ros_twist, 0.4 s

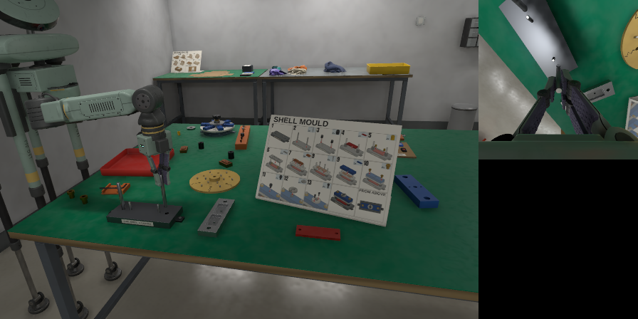R 784 -296 142, 0 0 -100, 50 86 0, 9. Base. Camera 1240 -1074 552, -24 89 -38, 97 24 -5

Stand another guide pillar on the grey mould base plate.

twist: {linear: {x: 0.002, y: 0.000, z: -0.055}, angular: {x: 0.00, y: 0.00, z: 0.00}}
gripper: {position: 0.000}
cmd_vel: {linear: {x: 0.000, y: 0.000}, angular: {z: 0.000}}
